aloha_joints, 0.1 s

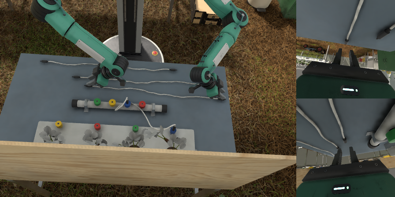R joints 94 10 -121 81 -95 103 -17, 606 -153 54, -3 -70 -71, 100 -5 1, 25. L joints 57 49 -65 87 29 -110 115, 636 499 53, 3 71 -70, -100 4 -1, 25. Torso joints 654. Base. Camera 1253 77 1122, -47 5 -88, -3 100 7
[1.003, 0.855, -1.140, 1.518, 0.504, -1.917, 2.013, 0.22, 1.640, 0.171, -2.111, 1.414, -1.652, 1.803, -0.297, 0.23, 0.654, 0.000, 0.000, 0.000]

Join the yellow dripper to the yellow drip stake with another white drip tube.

[0.978, 0.838, -1.147, 1.481, 0.487, -1.880, 2.015, 0.22, 1.606, 0.166, -2.128, 1.395, -1.677, 1.775, -0.296, 0.23, 0.654, 0.000, 0.000, 0.000]
